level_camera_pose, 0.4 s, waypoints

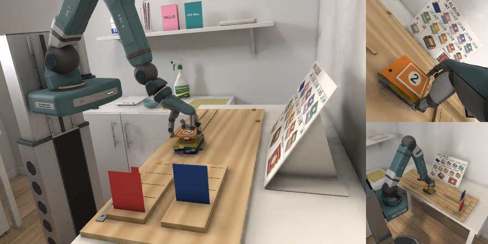R -22 338 892, -2 100 -6, 96 0 -30, 53, tips 15 0 124, 15 93 126, 6 44 71. Base. Camera 414, -3 31 95, 100 9 0
R494584473498600494596500470053t500500500i500500500m500500500 B500500500

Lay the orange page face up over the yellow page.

R494584471497600493596501470050t501503500i500498500
